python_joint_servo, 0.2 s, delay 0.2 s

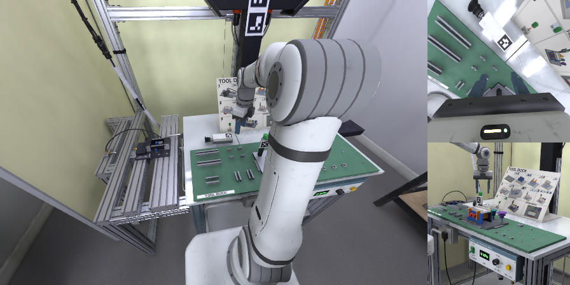R joints 9 10 104 0 65 -57, 515 -73 138, 0 -1 -100, 75 -66 0, 55. Torso joints 387. Camera 5 137 562, 71 -12 -70, -16 -99 0
arm.servo_j([0.156, 0.183, 1.824, -0.008, 1.136, -0.997])
arm.gripper.move(0.055)
torso.move(0.387)

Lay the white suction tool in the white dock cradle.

arm.servo_j([0.036, 0.334, 1.731, -0.004, 1.078, -1.346])
